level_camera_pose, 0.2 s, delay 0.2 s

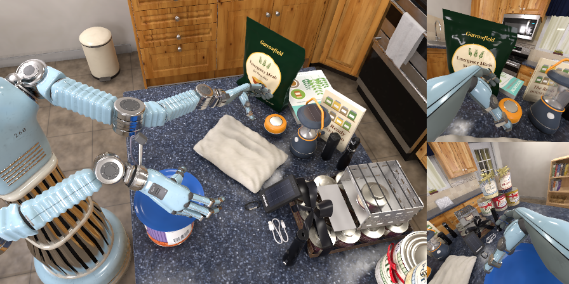R -25 780 458, 45 60 66, 75 15 -64, 108, tips 16 23 126, 25 155 127, 7 155 127, -11 156 122, -28 156 103. L 190 930 901, 67 61 -42, -56 4 -83, 108, tips 16 -23 126, 25 -155 127, 7 -155 127, -11 -156 122, -28 -156 103. Camera 1050, 1 79 61, 100 -1 0
R494695365545560566575515436108t500500500i500500500m500500500r500500500l500500500 L548732475567561458444504417108t500500500i500500500m500500500r500500500l500500500

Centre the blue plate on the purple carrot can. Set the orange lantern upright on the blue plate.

L551734474568561459445505417108
